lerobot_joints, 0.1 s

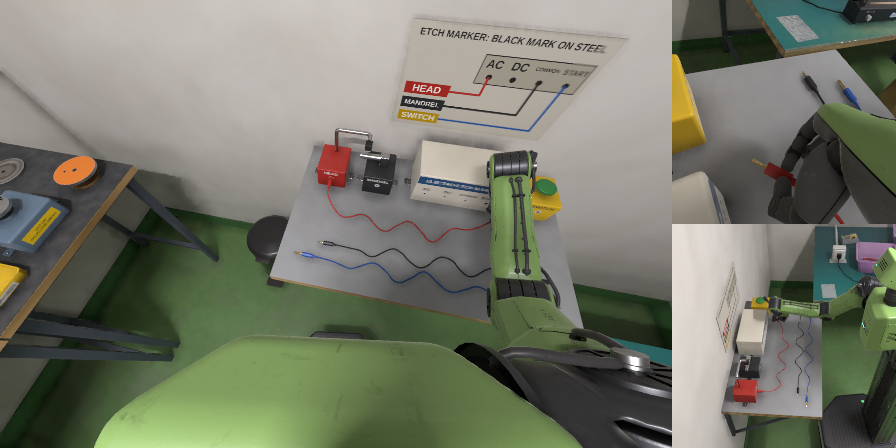R joints 24 25 79 -113 141, 493 -429 47, 35 -6 -93, -81 -52 -28, 2, tips 18 34 106, 19 56 108, 7 45 63, -10 43 56. Torso joints 785. Base. Camera 116 2 672, 48 2 -87, 4 -100 0
{"j1.pos": 23.9, "j2.pos": 25.5, "j3.pos": 79.5, "j4.pos": -113.3, "j5.pos": 141.2, "grip.pos": 2, "thumb_x.pos": 18.2, "thumb_y.pos": 34.0, "thumb_z.pos": 106.4, "index_x.pos": 19.0, "index_y.pos": 56.3, "index_z.pos": 107.9, "middle_x.pos": 6.5, "middle_y.pos": 44.8, "middle_z.pos": 62.9, "ring_x.pos": -10.0, "ring_y.pos": 42.8, "ring_z.pos": 56.0, "t1.pos": 785.2, "forward.pos": 0.0, "left.pos": 0.0, "turn_left.pos": 0.0}

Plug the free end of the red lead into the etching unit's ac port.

{"j1.pos": 22.2, "j2.pos": 23.7, "j3.pos": 84.8, "j4.pos": -112.9, "j5.pos": 134.9, "grip.pos": 1, "thumb_x.pos": 18.8, "thumb_y.pos": 38.5, "thumb_z.pos": 104.5, "index_x.pos": 19.6, "index_y.pos": 51.8, "index_z.pos": 105.5, "middle_x.pos": 6.5, "middle_y.pos": 44.8, "middle_z.pos": 63.9, "ring_x.pos": -10.0, "ring_y.pos": 42.8, "ring_z.pos": 55.9, "t1.pos": 785.2, "forward.pos": 0.0, "left.pos": 0.0, "turn_left.pos": 0.0}
